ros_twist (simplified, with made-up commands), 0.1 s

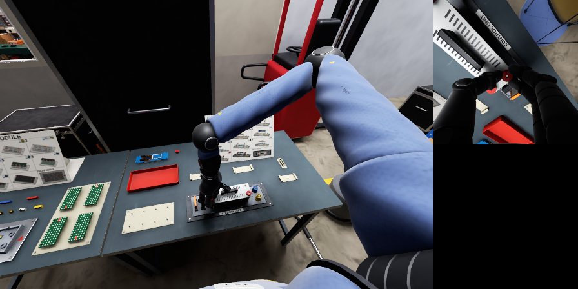R 497 -72 101, 0 -1 -100, -69 72 -1, 10, tips 0 -17 177, 15 13 177, -15 16 177. Base. Head -12 43. Camera 139 -23 778, 71 -14 -69, -20 -98 0

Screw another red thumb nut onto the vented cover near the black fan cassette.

twist: {linear: {x: -0.006, y: -0.003, z: -0.001}, angular: {x: 0.00, y: 0.02, z: -1.74}}
gripper: {position: 0.000}
thumb: {thumb_x: 0.000, thumb_y: 0.000, thumb_z: 0.000}
index: {index_x: 0.000, index_y: 0.000, index_z: 0.000}
middle: {middle_x: 0.000, middle_y: 0.000, middle_z: 0.000}
cmd_vel: {linear: {x: 0.000, y: 0.000}, angular: {z: 0.00}}
head: {pan: 0.00, tilt: 0.00}
